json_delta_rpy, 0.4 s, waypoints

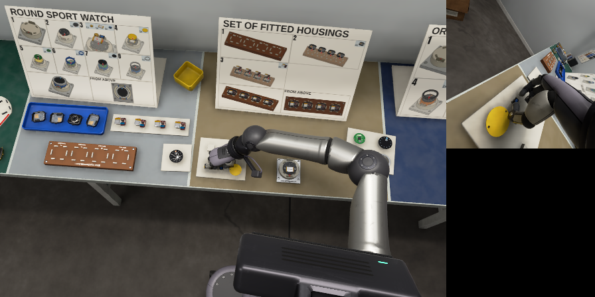R 454 119 14, 0 0 -100, -6 100 0, 8, tips 14 24 91, 15 54 91, 6 37 62, -8 34 55. Base. Camera 65 110 1165, 36 0 -93, -3 -100 -1

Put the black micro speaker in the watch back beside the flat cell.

{"arm": {"position": {"x": -0.3, "y": 0.6, "z": -1.0}, "grip": 0.03, "thumb": {"thumb_x": 0.0, "thumb_y": 4.0, "thumb_z": 0.0}, "index": {"index_x": 0.0, "index_y": -5.5, "index_z": 0.3}, "middle": {"middle_x": 0.0, "middle_y": 0.0, "middle_z": 0.1}, "ring": {"ring_x": 0.0, "ring_y": 0.0, "ring_z": 0.1}}, "base": {"forward": -0.2, "left": 0.2, "turn_left": 0.0}}
